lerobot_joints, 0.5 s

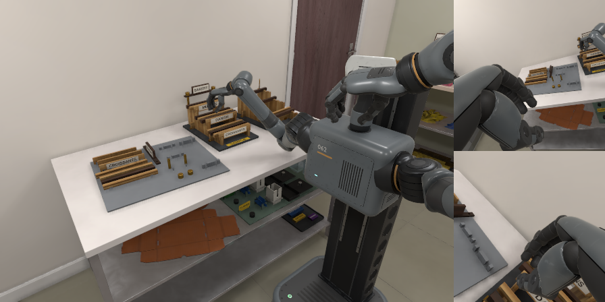R joints -35 38 84 125 44 -91 24, 126 -726 205, 17 -24 -96, 36 -89 29, 18, tips 16 30 123, 25 64 125, 6 64 124, -14 64 121. L joints 81 76 -5 104 142 -94 19, 344 138 497, -20 -34 -92, -38 89 -25, 29, tips 17 -24 123, 26 -70 125, 6 -70 124, -15 -70 121. Torso joints 509. Base. Camera 878 453 728, -50 -72 -48, -81 59 -3
{"right_j1.pos": -34.6, "right_j2.pos": 37.9, "right_j3.pos": 84.3, "right_j4.pos": 124.8, "right_j5.pos": 44.0, "right_j6.pos": -90.8, "right_j7.pos": 23.8, "right_grip.pos": 19, "right_thumb_x.pos": 16.3, "right_thumb_y.pos": 29.7, "right_thumb_z.pos": 123.5, "right_index_x.pos": 25.1, "right_index_y.pos": 64.0, "right_index_z.pos": 124.8, "right_middle_x.pos": 5.6, "right_middle_y.pos": 64.4, "right_middle_z.pos": 124.3, "right_ring_x.pos": -14.1, "right_ring_y.pos": 64.0, "right_ring_z.pos": 121.1, "left_j1.pos": 81.0, "left_j2.pos": 76.0, "left_j3.pos": -5.1, "left_j4.pos": 103.9, "left_j5.pos": 141.8, "left_j6.pos": -93.6, "left_j7.pos": 19.0, "left_grip.pos": 31, "left_thumb_x.pos": 16.8, "left_thumb_y.pos": -23.8, "left_thumb_z.pos": 123.3, "left_index_x.pos": 25.6, "left_index_y.pos": -69.7, "left_index_z.pos": 124.8, "left_middle_x.pos": 5.6, "left_middle_y.pos": -69.7, "left_middle_z.pos": 124.3, "left_ring_x.pos": -14.7, "left_ring_y.pos": -70.3, "left_ring_z.pos": 120.9, "t1.pos": 508.7, "forward.pos": 0.0, "left.pos": 0.0, "turn_left.pos": 0.0}

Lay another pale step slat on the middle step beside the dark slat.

{"right_j1.pos": -27.8, "right_j2.pos": 53.0, "right_j3.pos": 68.0, "right_j4.pos": 120.5, "right_j5.pos": 45.1, "right_j6.pos": -94.4, "right_j7.pos": 39.4, "right_grip.pos": 19, "right_thumb_x.pos": 16.4, "right_thumb_y.pos": 29.4, "right_thumb_z.pos": 123.5, "right_index_x.pos": 24.9, "right_index_y.pos": 63.9, "right_index_z.pos": 124.8, "right_middle_x.pos": 5.6, "right_middle_y.pos": 64.5, "right_middle_z.pos": 124.3, "right_ring_x.pos": -13.9, "right_ring_y.pos": 63.7, "right_ring_z.pos": 121.0, "left_j1.pos": 81.1, "left_j2.pos": 76.0, "left_j3.pos": -5.2, "left_j4.pos": 103.8, "left_j5.pos": 141.8, "left_j6.pos": -93.6, "left_j7.pos": 18.9, "left_grip.pos": 30, "left_thumb_x.pos": 16.8, "left_thumb_y.pos": -23.6, "left_thumb_z.pos": 123.3, "left_index_x.pos": 25.2, "left_index_y.pos": -69.0, "left_index_z.pos": 124.8, "left_middle_x.pos": 5.6, "left_middle_y.pos": -69.7, "left_middle_z.pos": 124.3, "left_ring_x.pos": -14.3, "left_ring_y.pos": -70.7, "left_ring_z.pos": 120.9, "t1.pos": 508.7, "forward.pos": 0.0, "left.pos": 0.0, "turn_left.pos": 0.0}
